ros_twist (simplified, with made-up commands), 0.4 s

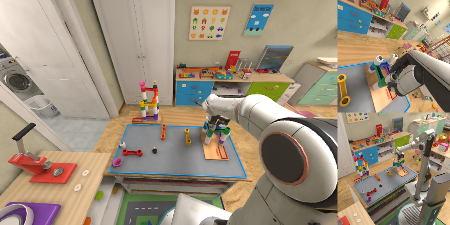R 616 65 1033, 0 -1 -100, 84 -54 0, 29, tips 21 41 176, 34 92 178, 8 92 177, -14 61 79, -31 60 72. Base. Camera 20 184 1633, 70 24 -68, 32 -95 0

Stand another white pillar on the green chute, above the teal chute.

twist: {linear: {x: 0.001, y: 0.001, z: -0.016}, angular: {x: 0.00, y: 0.00, z: 0.00}}
gripper: {position: 0.014}
thumb: {thumb_x: 0.000, thumb_y: 0.000, thumb_z: 0.000}
index: {index_x: 0.000, index_y: 0.000, index_z: 0.000}
middle: {middle_x: 0.000, middle_y: 0.000, middle_z: 0.000}
ring: {ring_x: 0.000, ring_y: 0.000, ring_z: 0.000}
little: {little_x: 0.000, little_y: 0.000, little_z: 0.000}
cmd_vel: {linear: {x: 0.000, y: 0.000}, angular: {z: 0.000}}
